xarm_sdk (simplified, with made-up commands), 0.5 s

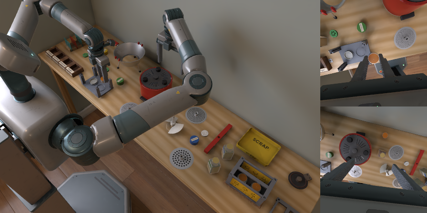R 664 -149 275, 0 0 -100, 0 -100 0, 128. L 473 156 146, 0 -1 -100, -17 -99 1, 36. Base. Camera -91 -701 1117, 48 40 -78, 63 -77 0
right.set_servo_cartesian([664.1, -149.2, 274.6, 179.9, 0.1, 0.0])
right.set_gripper_position(850)
left.set_servo_cartesian([472.8, 155.7, 146.2, 179.6, -0.1, -9.8])
left.set_gripper_position(241)
base.move(0.0, 0.0, 0.0)

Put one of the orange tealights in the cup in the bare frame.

right.set_servo_cartesian([663.9, -148.4, 274.8, 179.9, 0.1, 0.0])
left.set_servo_cartesian([486.8, 284.2, 130.3, 180.1, 0.0, -9.8])
left.set_gripper_position(218)
